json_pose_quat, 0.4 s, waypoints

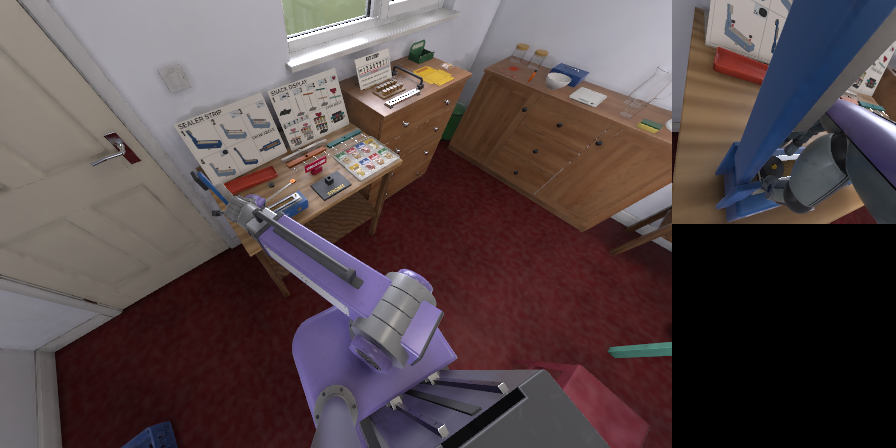R 635 216 100, 9 8 -99, 91 -42 5, 34, tips 15 23 122, 24 72 123, 6 72 123, -9 32 78, -18 32 70. Base. Camera 19 142 831, 49 -23 -84, -43 -90 0
{"arm": {"position": [0.635, 0.216, 0.100], "rotation": [0.011, -0.839, -0.541, -0.062], "gripper": 0.034, "thumb": [0.015, 0.023, 0.122], "index": [0.024, 0.072, 0.123], "middle": [0.006, 0.072, 0.123], "ring": [-0.009, 0.032, 0.078], "little": [-0.018, 0.032, 0.070]}, "base": [0.000, 0.000, 0.000]}

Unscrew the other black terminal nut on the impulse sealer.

{"arm": {"position": [0.635, 0.217, 0.088], "rotation": [0.006, -0.870, -0.488, -0.062], "gripper": 0.025, "thumb": [0.015, 0.028, 0.122], "index": [0.024, 0.065, 0.123], "middle": [0.006, 0.066, 0.123], "ring": [-0.009, 0.031, 0.077]}}
